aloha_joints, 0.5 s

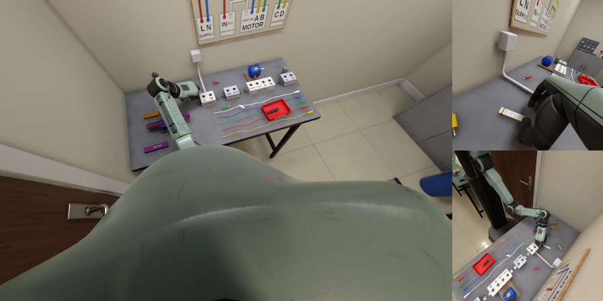R joints -13 30 82 -40 -92 86, 754 15 830, 32 2 -95, 23 -97 6, 14, tips 22 33 128, 23 80 130, 8 53 90, -13 48 80. Torso joints 557. Base. Camera 86 -16 1512, 38 -11 -92, -27 -96 0
[-0.222, 0.529, 1.431, -0.700, -1.601, 1.500, 0.12, 0.022, 0.033, 0.128, 0.023, 0.080, 0.130, 0.008, 0.053, 0.090, -0.013, 0.048, 0.080, 0.557, 0.000, 0.000, 0.000]

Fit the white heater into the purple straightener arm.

[-0.223, 0.572, 1.308, -0.696, -1.547, 1.549, 0.13, 0.022, 0.033, 0.128, 0.023, 0.080, 0.130, 0.008, 0.053, 0.090, -0.013, 0.049, 0.079, 0.557, 0.000, 0.000, 0.000]
